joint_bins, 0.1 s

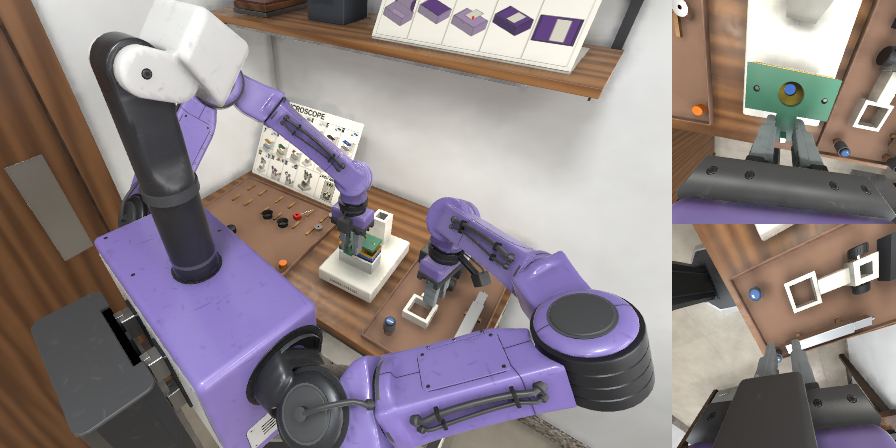R joints 130 43 51 115 -43 -84 -8, 451 -170 172, 0 0 -100, 100 0 0, 22. L joints 142 7 32 107 -20 -55 -105, 457 83 141, 0 0 -100, 22 -98 0, 25. Torso joints 824. Base. Camera -64 -403 812, 53 55 -64, 72 -69 0

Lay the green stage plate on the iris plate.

128 128 128 128 128 128 128 60 127 128 127 128 127 130 128 1 128 128 128 128
